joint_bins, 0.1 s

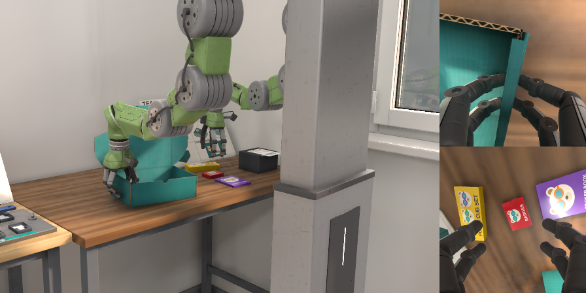R joints 16 7 50 42 37 -113 -135, 576 -346 908, 10 -4 -99, -90 41 -11, 80, tips 18 -48 147, 18 48 147, -18 48 147, -18 -48 147. L joints -11 7 39 44 34 -104 -51, 563 94 832, 7 -4 -100, 8 100 -4, 10, tips 18 12 141, 18 -14 142, -18 -19 143, -18 2 144. Torso joints 790. Base. Camera -719 1044 1324, 66 -73 -21, -74 -67 2

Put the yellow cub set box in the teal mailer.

133 146 111 118 121 142 120 163 128 128 128 128 128 128 128 128 128 128 128 128 128 128 128 128 128 128 128 15 128 128 128 128 128 128 128 128 128 128 128 128 128 128 128 128
